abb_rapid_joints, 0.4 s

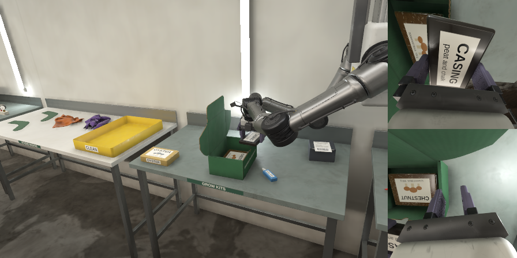R joints 21 2 -9 93 4 -87 7, 585 -188 154, 44 4 -89, 5 -100 -2, 35. L joints 56 12 -76 85 59 -88 -36, 498 -25 168, -2 -8 -100, -97 24 0, 90. Torso joints 489. Base. Camera 300 1194 710, 36 -86 -36, -93 -35 -9
T_ROB_R: MoveAbsJ [20.8,2.3,-8.9,93.3,3.8,-86.9,6.7], vmax, fine, tool0;
T_ROB_R: g_MoveTo 35.2;
T_ROB_L: MoveAbsJ [55.9,11.8,-75.7,84.6,58.8,-88.4,-35.9], vmax, fine, tool0;
T_ROB_L: g_MoveTo 89.7;
Set_torso [489.1];
Set_base [0.0,0.0,0.0];

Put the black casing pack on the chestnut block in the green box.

T_ROB_L: MoveAbsJ [59.4,3.9,-73.0,58.5,59.7,-82.5,-45.7], vmax, fine, tool0;
T_ROB_L: g_MoveTo 83.7;
Set_base [0.1,0.0,0.0];
